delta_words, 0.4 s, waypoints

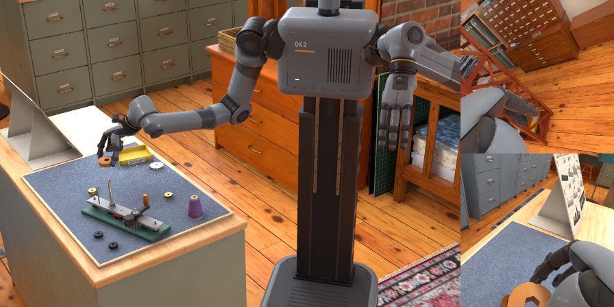R -425 955 1861, -29 91 -31, -62 7 78, 32, tips 17 13 124, 26 78 125, 6 45 64, -14 42 56. L 352 652 1369, 1 100 0, 28 0 96, 96, tips 17 13 122, 29 -106 123, 6 -107 125, -18 -107 121. Base. Camera 1094, -1 45 89, 100 3 0

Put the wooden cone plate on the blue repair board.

R left 20 down 51 away 85 ccw 13 close 16t503521497i498479496m500500500r500500500 L right 0 B500500500
